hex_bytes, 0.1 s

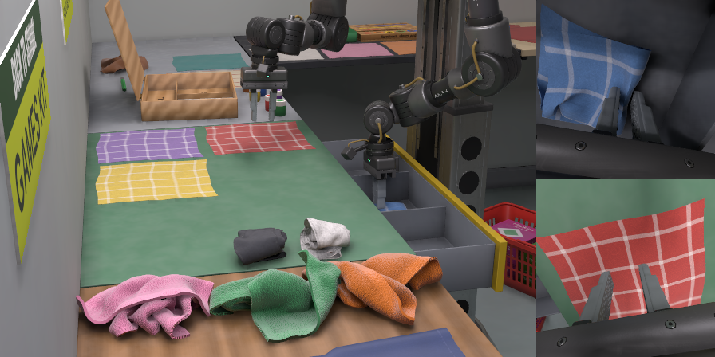R -21 560 1994, -5 100 -1, -98 -5 -18, 33. L 260 743 1861, 2 99 -10, -18 10 98, 15. Base. Camera 1437, 0 34 94, 100 1 0

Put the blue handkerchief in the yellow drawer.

800800800800800800B4280180D7F980380E7FEC21800800800
